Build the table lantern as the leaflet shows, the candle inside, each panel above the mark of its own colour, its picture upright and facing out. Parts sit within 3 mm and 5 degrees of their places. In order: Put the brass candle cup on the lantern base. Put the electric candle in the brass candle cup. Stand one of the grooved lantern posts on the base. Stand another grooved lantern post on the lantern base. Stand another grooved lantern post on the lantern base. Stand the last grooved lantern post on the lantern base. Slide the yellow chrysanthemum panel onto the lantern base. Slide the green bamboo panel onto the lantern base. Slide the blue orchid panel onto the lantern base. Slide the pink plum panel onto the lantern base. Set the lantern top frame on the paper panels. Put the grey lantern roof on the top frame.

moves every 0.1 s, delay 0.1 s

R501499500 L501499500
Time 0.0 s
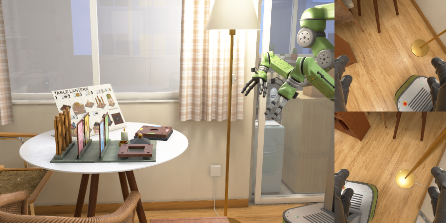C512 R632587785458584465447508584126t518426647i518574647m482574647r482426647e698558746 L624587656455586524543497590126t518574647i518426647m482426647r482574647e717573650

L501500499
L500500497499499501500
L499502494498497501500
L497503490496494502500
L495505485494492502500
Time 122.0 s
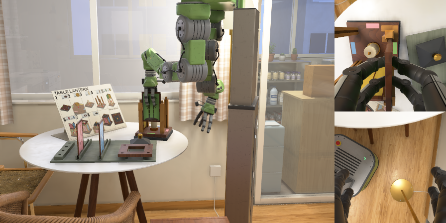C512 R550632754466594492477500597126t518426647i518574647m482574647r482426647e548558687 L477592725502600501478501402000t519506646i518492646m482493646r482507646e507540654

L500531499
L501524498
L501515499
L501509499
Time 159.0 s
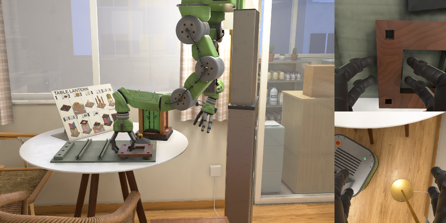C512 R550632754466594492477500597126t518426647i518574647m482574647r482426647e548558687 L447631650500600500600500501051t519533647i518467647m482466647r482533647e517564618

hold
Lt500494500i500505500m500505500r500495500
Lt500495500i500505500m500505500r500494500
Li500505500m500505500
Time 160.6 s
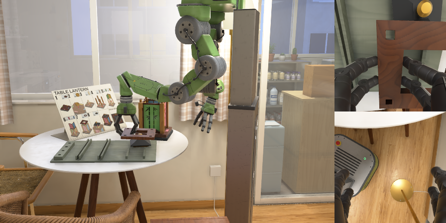C512 R550632754467594492477500597126t518426647i518574647m482574647r482426647e549558687 L450612665499600500600501498033t519524646i518475646m482475646r482524646e515559621

L509460544500503499500
L510461544500503499500t500487496i500518495m500517495r500482494e485480523
L510461543501503499500e485480525
Re500502500 L510461543501503499500
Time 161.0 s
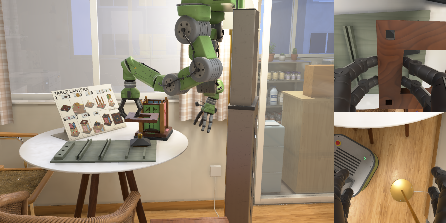C512 R550632754467594492477500597126t518426647i518574647m482574647r482426647e549558687 L454596683499600499600501493033t519524646i518475646m482475646r482524646e509551629

L510462543500503499500
L510465545500503500500
L510470547501503500500t500488496i500516495m500516495r500484495
L511479549501503500500
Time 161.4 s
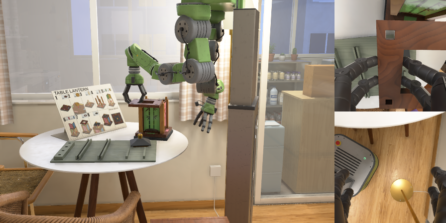C512 R550632754467594492477500597126t518426647i518574647m482574647r482426647e548558687 L457582701500600499599500489033t519524646i518475646m482475646r482524646e504541641

L512488551501503499500
Re500499500 L512494554501503500500e491489540
Re500498500 L512497556501504500500e493490542
Re500498500 L512500552501504500500e495490539
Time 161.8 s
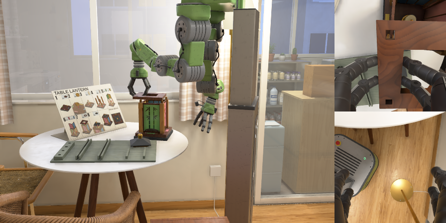C512 R550632754467594492477500597126t518426647i518574647m482574647r482426647e548558687 L462577723500600499599500485033t519524646i518475646m482475646r482524646e500533656

L511501546501503500500
L509504535502502500500
L506504523502502500500
L503505511
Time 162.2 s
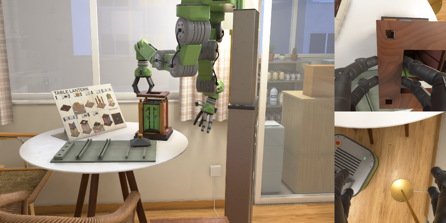C512 R550632754467594492477500597126t518426647i518574647m482574647r482426647e548558687 L466579741500600499598499481033t519524646i518475646m482475646r482524646e498528671

hold
L500500499
L500499499
hold
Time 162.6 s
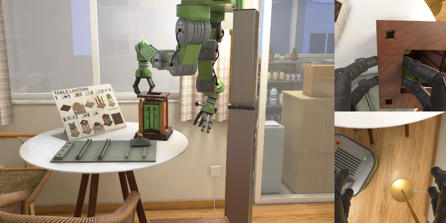C512 R550632754467594492477500597126t518426647i518574647m482574647r482426647e548558687 L466579743500600500598500480033t519524646i518475646m482475646r482524646e498527674

hold
hold
hold
L501499497
hold
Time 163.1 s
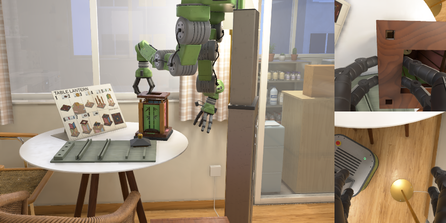C512 R550632754466594492477500597126t518426647i518574647m482574647r482426647e548558687 L466580743500600500598500480033t519524646i518475646m482475646r482524646e498528674

hold
hold
L500500499
L499502499500500499500
L499504499500500498500
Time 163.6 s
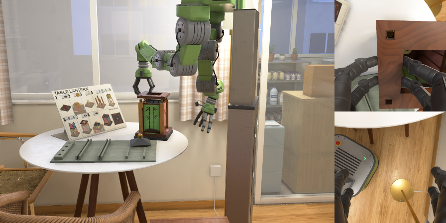C512 R550632754466594492477500597126t518426647i518574647m482574647r482426647e548558687 L466580743500600500598500480033t519524646i518475646m482475646r482524646e498528673

L499506499
L500506499500500499500
L501506499
L501507499
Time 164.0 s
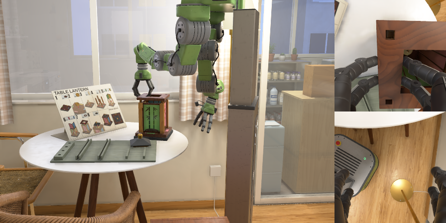C512 R550632754467594492477500597126t518426647i518574647m482574647r482426647e548558687 L466583743502600500598498480033t519524646i518475646m482475646r482524646e497528674

L501508498
L500506499
L500504499
L501502499
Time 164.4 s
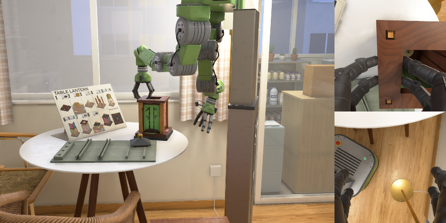C512 R550632754466594492477500597126t518426647i518574647m482574647r482426647e548558687 L466586743502600500598498480033t519524646i518475646m482475646r482524646e497530674

hold
hold
hold
Lt500515500i500488500m500488500r500512500
Lt500521499
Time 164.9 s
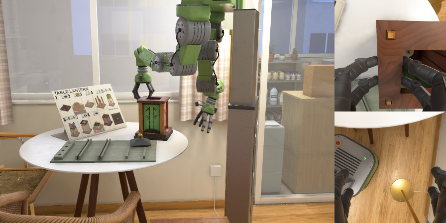C512 R550632754466594492477500597126t518426647i518574647m482574647r482426647e548558687 L466587743502600500598498480033t519524646i518475646m482475646r482524646e497530674

Lt500521499i500487500m500487500r500512500
Lt500508499i500491500m500490500r500510500
Lt500495500i500499500m500498500r500502500
Lt500491501i500502500m500502500r500499500
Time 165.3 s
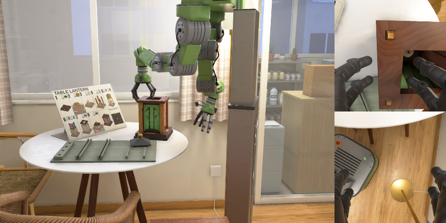C512 R550632754466594492477500597126t518426647i518574647m482574647r482426647e548558687 L466587743502600500598498480065t519543645i518462646m482462646r482537646e497530674

Li500503501m500504501
Lt500496501
hold
Li500501500
hold
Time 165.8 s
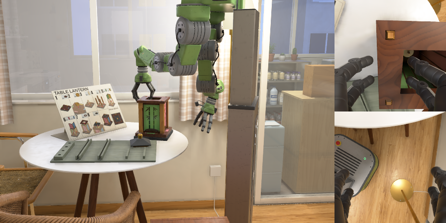C512 R550632754466594492477500597126t518426647i518574647m482574647r482426647e548558687 L466587743502600500598498480053t519534647i518465647m482465647r482535646e497530674

hold
L500493498t500498500i500503500m500503500r500498500
L500487497t500494499i500509499m500509499r500491499
L500480492503500500500t500498500i500503500m500503500r500498500
L500478484506500499500t500501500i500499500m500499500
L500480472511499498500r500503501
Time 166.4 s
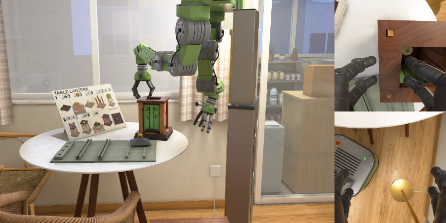C512 R550632754466594492477500597126t518426647i518574647m482574647r482426647e548558687 L466582742502600501598498480044t519530646i518471646m482471646r482530646e497529672

L500486462514499497500m500497500
L499494454517499496500
L499502451519499496500m500499500
L499512451519499496500
